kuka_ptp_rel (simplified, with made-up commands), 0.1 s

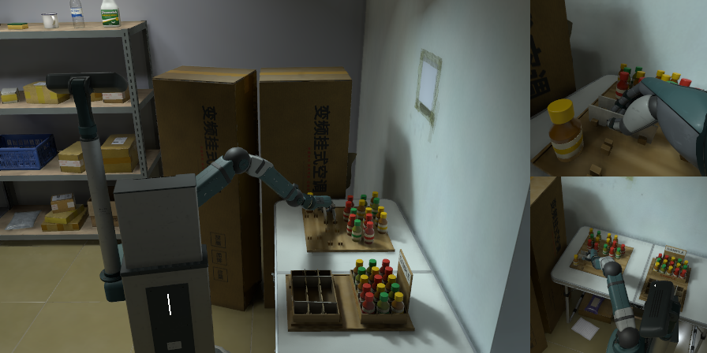R joints 65 55 82 -18 44, 412 -681 51, 58 -26 -77, -16 -96 21, 12, tips 15 33 124, 21 60 125, 4 61 125. Torso joints 468. Base. Camera -1404 -120 1063, 90 -14 -41, -17 -99 -2

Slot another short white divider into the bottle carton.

GRIP(4.5)
